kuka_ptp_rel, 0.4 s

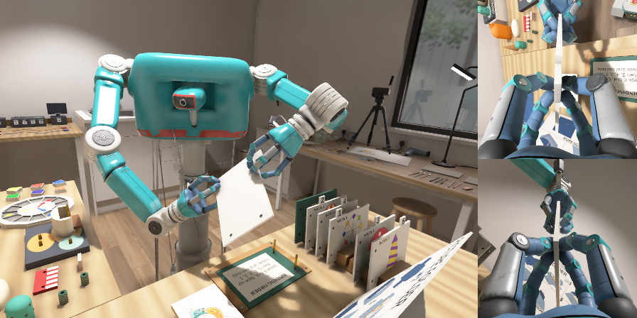R joints 50 10 -93 48 -119 -78 -96, 472 52 220, 32 70 64, 85 -52 14, 6, tips 0 -10 119, 9 0 119, 0 9 119, -10 0 119. L joints 59 39 -40 75 102 -81 7, 530 126 282, -9 -68 -73, -88 40 -26, 11, tips 0 13 121, 11 0 120, 0 -12 120, -13 0 121. Torso joints 558. Base. Camera 1086 -28 477, -94 20 -29, 19 98 5

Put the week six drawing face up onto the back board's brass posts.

R: GRIP(0.0)
L: PTP_REL {A1 0.20, A2 0.34, A3 0.26, A4 -0.19, A5 0.30, A6 -0.47, A7 -0.17}
L: GRIP(16.4)
L: SET_thumb({thumb_x 0.0, thumb_y 1.5, thumb_z 0.0})
